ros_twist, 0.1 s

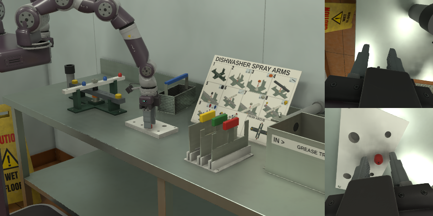R 351 -522 820, 0 0 -100, -87 -50 0, 42. L 386 326 939, 0 0 -100, 0 -100 0, 38. Base. Camera -827 -1891 1494, 64 70 -32, 73 -68 -2

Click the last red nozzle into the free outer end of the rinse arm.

right_twist: {linear: {x: -0.003, y: -0.002, z: -0.013}, angular: {x: 0.00, y: 0.00, z: 0.00}}
right_gripper: {position: 0.042}
left_twist: {linear: {x: 0.000, y: 0.000, z: 0.000}, angular: {x: 0.00, y: 0.00, z: 0.00}}
left_gripper: {position: 0.038}
cmd_vel: {linear: {x: 0.000, y: 0.000}, angular: {z: 0.00}}
